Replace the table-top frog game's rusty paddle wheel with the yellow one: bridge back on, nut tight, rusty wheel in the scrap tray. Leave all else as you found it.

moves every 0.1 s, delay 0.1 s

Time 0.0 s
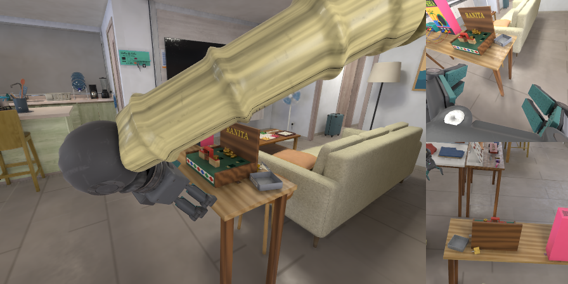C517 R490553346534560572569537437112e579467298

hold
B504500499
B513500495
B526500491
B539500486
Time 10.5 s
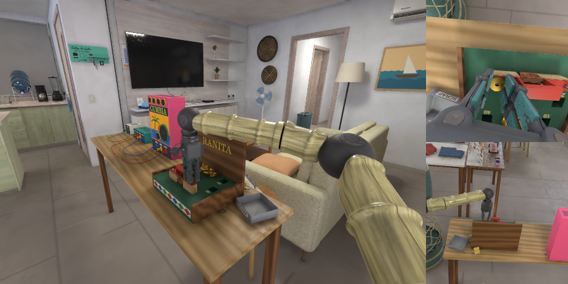C517 R482585424500600501444499583024e585542363

R500499499499447500500
R500499499499448500500
R500499499499448500500
R500499499499447500500
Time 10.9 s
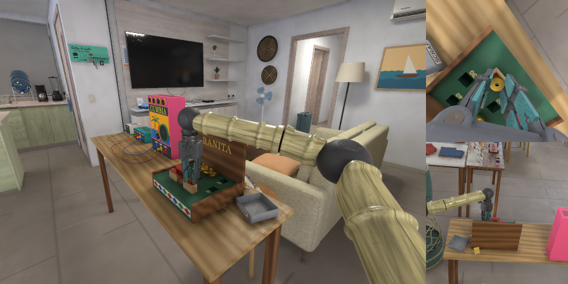C517 R482585424500600501402499519024e585546364

R500499499499447500500e498511504
R500499499499450499500
R500499499499468499500
R500499499499487499500
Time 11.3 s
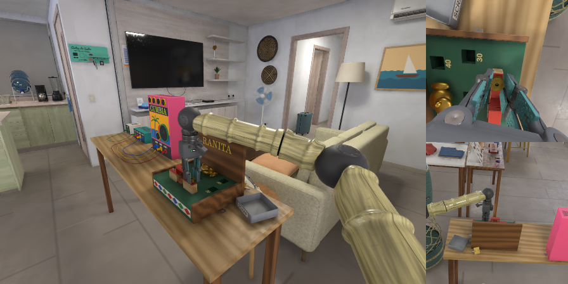C517 R482585424500600501416500446024e585550365

hold
hold
R500499499499501500510
R500499499499505500500
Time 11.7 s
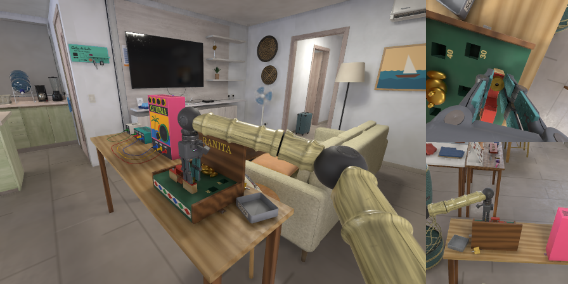C517 R482585424500600500423500436024e585550366

R500499499500516499500
R500499499500529499500
R500499499499541500500e500479494
R500499499500549499500
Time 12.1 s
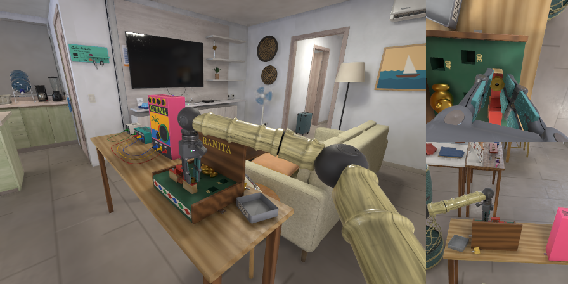C517 R482585424500600500407500462032e585549365

R500498500500553499500
R499500500500553500500
R500500501500553500500
R500499499500553499500
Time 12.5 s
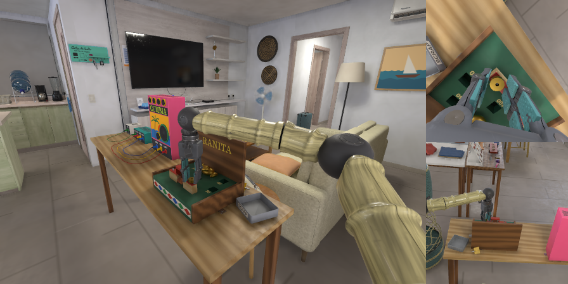C517 R482585424500600500407500538035e585542363

R499499499500554499500
R499500500501553500500
R500500500501553500500
R500500499500553500500
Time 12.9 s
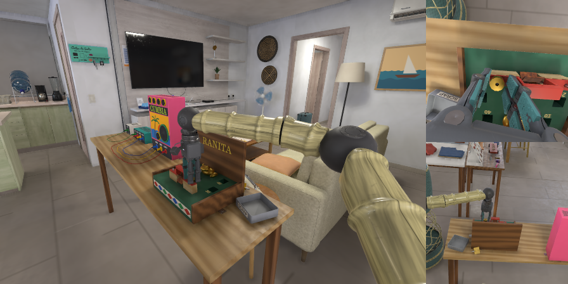C517 R482585424500600500462500592035e584536361

R500500500500553500500
R500499500500553500500
R500499500500553499500
R499499500500553499500
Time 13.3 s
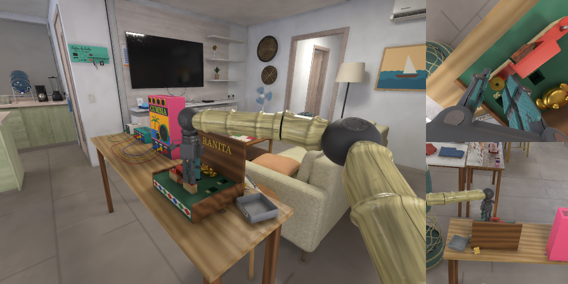C517 R482585424500600500539500592035e583531359

R499500500501554500500
R500499500501554500500
R500499499500553500500
R499500499500553500500
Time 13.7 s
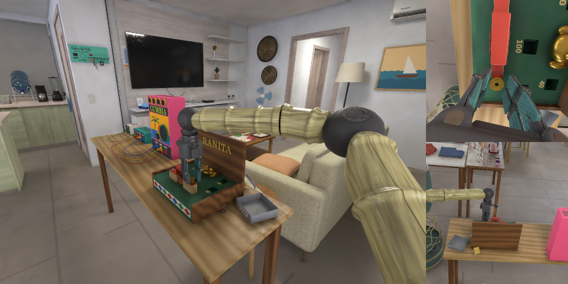C517 R482585424500600500593500536035e581525357

R500500500500553499500
R501499500500553499500e494487493
R499499500500553500500
R499500500500554500500
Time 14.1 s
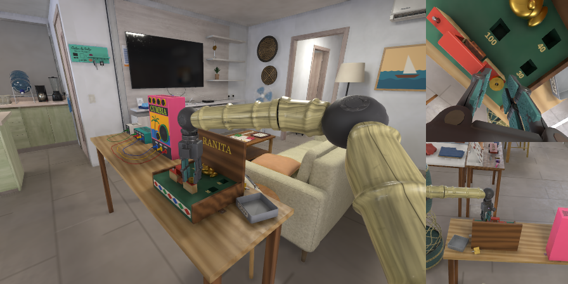C517 R482585424500600500591500459035e578518354

R500499500501553499500
R500499499501553499500
R500500499500553500500
R500500500500553500500
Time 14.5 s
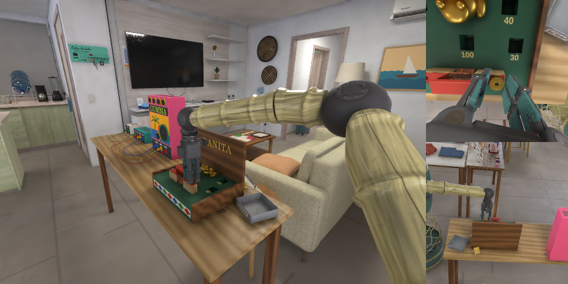C517 R482585424500600500535500406035e574511350

R500500500500554499500
R499499499500550499500
R500499500500531500500
R500499500
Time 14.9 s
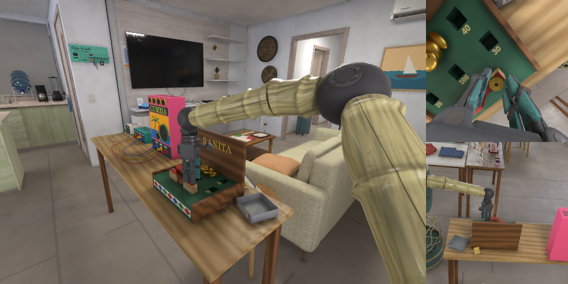C517 R482585424500600500463500407035e568503345

hold
hold
hold
hold
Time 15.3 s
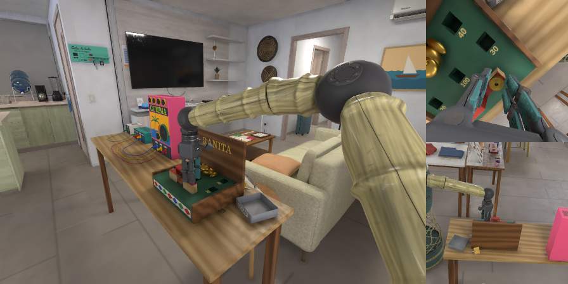C517 R482585424500600500460500408035e567503345

R500500500500500500484
hold
hold
hold
R500500499
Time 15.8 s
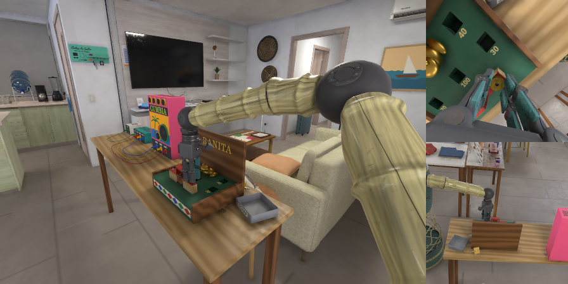C517 R482585424500600500460500409026e567503344

R500500499500500500491
R500500499500488500500
R500500499500467500500
R500500499500452500500
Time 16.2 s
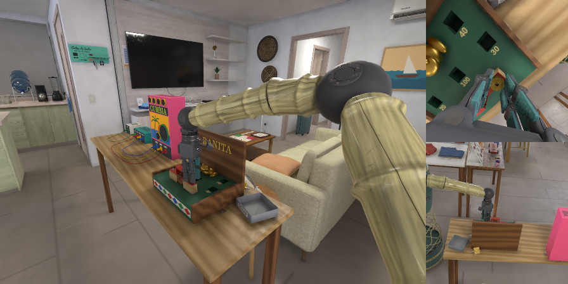C517 R482585424500600500466500406025e568503345

R500500499500446500500
R500500499500445500500
R500500499500446501500
R500500499499446501500
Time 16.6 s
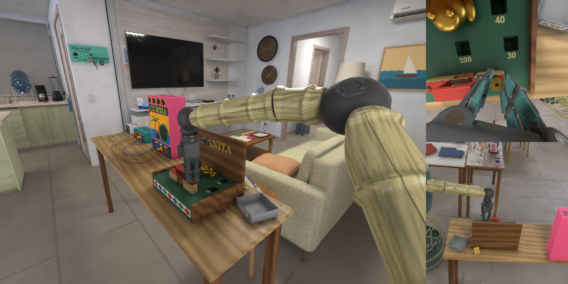C517 R482585424500600500539500408025e573510349

R500500499499446501500
R500499499499446501500
R500499499499446501500
R500499499499446500500
